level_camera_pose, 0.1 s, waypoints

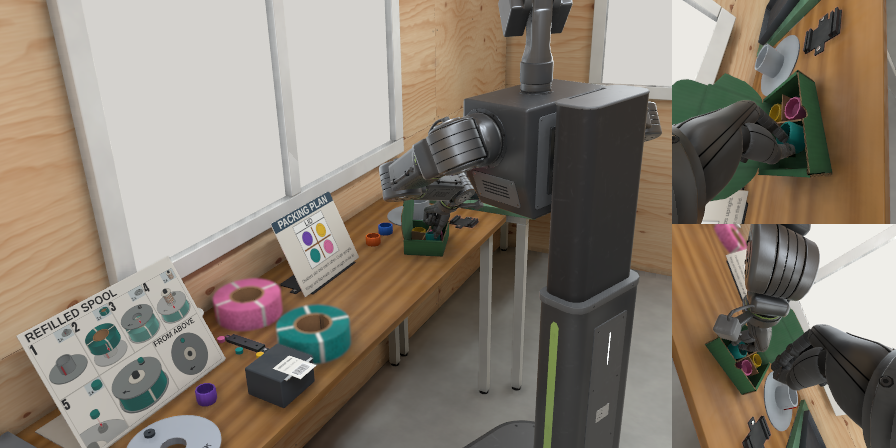R 347 693 1846, -25 91 34, -96 -28 5, 0, tips 12 34 104, 20 41 105, 5 41 105, -9 34 51, -18 34 46. L 238 815 1830, -25 97 -7, 23 -1 -97, 0, tips 13 -35 104, 13 -47 106, 6 -38 54, -8 -35 48, -18 -35 44. Base. Camera 871, -3 38 92, 100 7 0
R587673712475591534404472505000t500500500i500500500m500500500r500500500l500500500 L560704708475597493523499403000t500500500i500500500m500500500r500500500l500500500 B500500500

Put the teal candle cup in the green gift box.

R587673712475591534404472504000t501504499i499498499m499497499 L560709707475597494523500403000t502493497i501509497r500501501
